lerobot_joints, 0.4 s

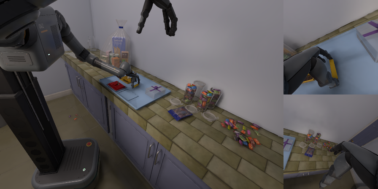R joints 81 79 -44 97 -98 88 -143, 566 -205 1291, 1 0 -100, 100 0 1, 96, tips 17 -11 123, 29 104 124, 6 105 125, -18 105 121. L joints 14 35 -37 86 -1 -71 96, 588 302 785, 10 -8 -99, -63 -78 0, 43, tips 16 -6 124, 27 -87 125, 6 -44 63, -13 -42 57. Torso joints 717. Base. Camera 423 -712 1345, 19 82 -54, 98 -17 8
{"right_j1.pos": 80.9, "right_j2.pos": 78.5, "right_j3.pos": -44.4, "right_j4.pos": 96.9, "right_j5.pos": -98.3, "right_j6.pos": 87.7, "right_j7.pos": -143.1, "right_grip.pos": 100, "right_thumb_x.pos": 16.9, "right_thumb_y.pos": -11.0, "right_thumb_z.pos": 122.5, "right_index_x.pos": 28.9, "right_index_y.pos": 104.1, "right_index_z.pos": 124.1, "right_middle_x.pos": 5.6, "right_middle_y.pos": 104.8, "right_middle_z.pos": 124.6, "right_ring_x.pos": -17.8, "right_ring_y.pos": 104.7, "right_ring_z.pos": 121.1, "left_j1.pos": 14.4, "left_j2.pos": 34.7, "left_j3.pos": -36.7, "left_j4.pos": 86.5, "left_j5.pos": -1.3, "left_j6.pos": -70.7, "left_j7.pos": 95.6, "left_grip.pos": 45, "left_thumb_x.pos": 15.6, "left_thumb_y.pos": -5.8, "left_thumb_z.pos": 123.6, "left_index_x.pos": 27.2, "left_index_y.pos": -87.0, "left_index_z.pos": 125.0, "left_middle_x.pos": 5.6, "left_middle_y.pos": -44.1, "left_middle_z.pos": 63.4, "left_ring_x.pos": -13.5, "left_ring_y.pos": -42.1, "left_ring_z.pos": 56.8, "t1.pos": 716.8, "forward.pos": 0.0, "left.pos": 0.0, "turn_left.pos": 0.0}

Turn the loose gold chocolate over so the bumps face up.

{"right_j1.pos": 80.8, "right_j2.pos": 78.6, "right_j3.pos": -44.4, "right_j4.pos": 96.9, "right_j5.pos": -98.3, "right_j6.pos": 87.7, "right_j7.pos": -143.1, "right_grip.pos": 100, "right_thumb_x.pos": 17.0, "right_thumb_y.pos": -11.3, "right_thumb_z.pos": 123.3, "right_index_x.pos": 28.9, "right_index_y.pos": 104.0, "right_index_z.pos": 124.2, "right_middle_x.pos": 5.6, "right_middle_y.pos": 104.3, "right_middle_z.pos": 125.1, "right_ring_x.pos": -18.0, "right_ring_y.pos": 104.8, "right_ring_z.pos": 121.1, "left_j1.pos": 24.4, "left_j2.pos": 29.9, "left_j3.pos": -42.5, "left_j4.pos": 76.6, "left_j5.pos": -0.4, "left_j6.pos": -85.2, "left_j7.pos": 87.9, "left_grip.pos": 30, "left_thumb_x.pos": 19.6, "left_thumb_y.pos": -19.8, "left_thumb_z.pos": 123.6, "left_index_x.pos": 26.2, "left_index_y.pos": -73.3, "left_index_z.pos": 124.3, "left_middle_x.pos": 5.6, "left_middle_y.pos": -45.1, "left_middle_z.pos": 63.4, "left_ring_x.pos": -13.4, "left_ring_y.pos": -42.6, "left_ring_z.pos": 56.3, "t1.pos": 716.8, "forward.pos": 0.0, "left.pos": 0.0, "turn_left.pos": 0.0}
